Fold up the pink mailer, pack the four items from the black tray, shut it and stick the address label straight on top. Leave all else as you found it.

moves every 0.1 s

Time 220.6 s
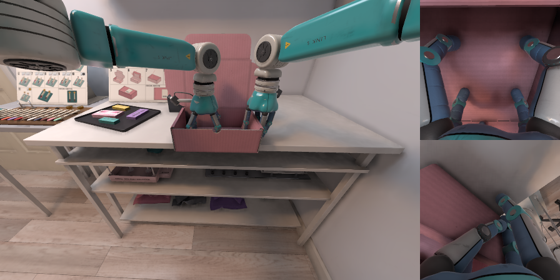C532 R539552349499600500499500400000t500517615i520500630m500531633r465500633e567483285 L496555354501600500430500572092t500553623i553500623m500448623r446500623e439492309 E512532

Rt500474514i514500501m500516499r481500498 Lm500501500
Rt500473510i519500501m500515498r485500497
Rt500475507i519500501m500515497r486500497
Rt500480503i519500499m500514497r486500496 Lr497500500
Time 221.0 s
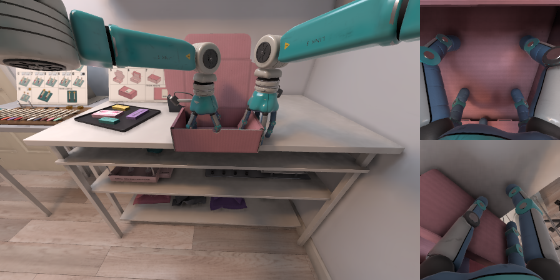C532 R539552349500600500498500400051t500483631i539500632m500547632r443500630e566483285 L496555353500600500430500572092t500553623i553500623m500447623r446500623e439492309 E512532

Rt500481501i518500498m500514497r486500495 Li500500501
Rt500478500i517500497m500514497r486500494
Rt500472498i516500496m500514496r486500494
Rt500471495i514500496m500515495r487500494
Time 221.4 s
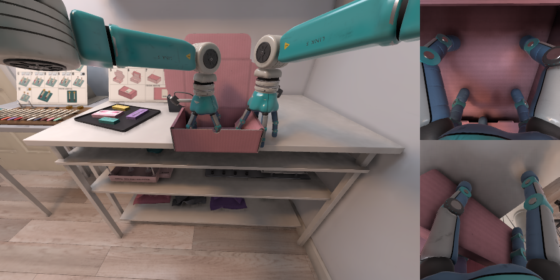C532 R539552349500600500498500400092t500455632i559500629m500561629r430500626e566483284 L496555353500600500431500572092t500553623i553500623m500447623r446500623e439492309 E512532

Rt500471492i514500495m500517493r487500493 Li499500500
Rt500473490i513500495m500516492r486500492 Li499500500
Rt500475487i511500495m500515492r487500491 Li500500501
Rt500482489i509500495m500513492r488500491 Li500500501m500501501r498500501
